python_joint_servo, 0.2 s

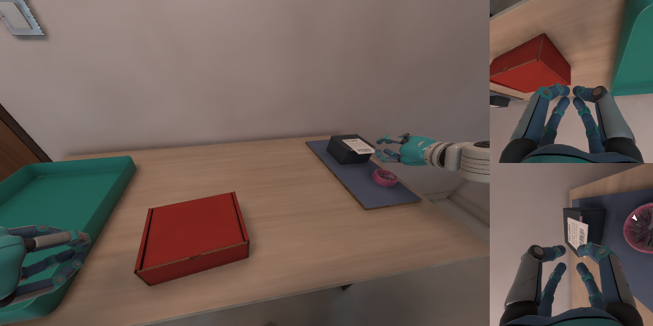R joints -22 57 -6 91 -39 -11 -34, 388 -623 918, 88 -23 -41, -9 77 -63, 28, tips 0 -21 123, 21 0 123, 0 21 123, -21 0 123. L joints 43 58 -82 130 14 -57 22, 366 163 939, 51 -33 -79, -9 90 -43, 12, tips 0 12 123, 12 0 123, 0 -13 123, -13 0 123. Torso joints 592. Base. Head -23 38. Camera 155 -34 1199, 73 -31 -61, -39 -92 0
right.servo_j([-0.388, 0.986, -0.098, 1.590, -0.680, -0.189, -0.591])
right.gripper.move(0.028)
right.move_thumb(0.000, -0.021, 0.123)
right.move_index(0.021, 0.000, 0.123)
right.move_middle(0.000, 0.021, 0.123)
right.move_ring(-0.021, 0.000, 0.123)
left.servo_j([0.748, 1.004, -1.426, 2.270, 0.251, -1.002, 0.375])
left.gripper.move(0.012)
left.move_thumb(0.000, 0.012, 0.123)
left.move_index(0.012, 0.000, 0.123)
left.move_middle(0.000, -0.013, 0.123)
left.move_ring(-0.013, 0.000, 0.123)
torso.move(0.592)
base.move(0.000, 0.000, 0.000)
head.move(-0.406, 0.660)

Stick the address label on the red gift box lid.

right.servo_j([-0.323, 0.710, 0.087, 1.424, -0.898, 0.007, -0.674])
right.move_index(0.020, 0.000, 0.123)
right.move_middle(0.000, 0.020, 0.123)
right.move_ring(-0.020, 0.000, 0.123)
left.servo_j([0.749, 1.004, -1.426, 2.269, 0.251, -1.001, 0.375])
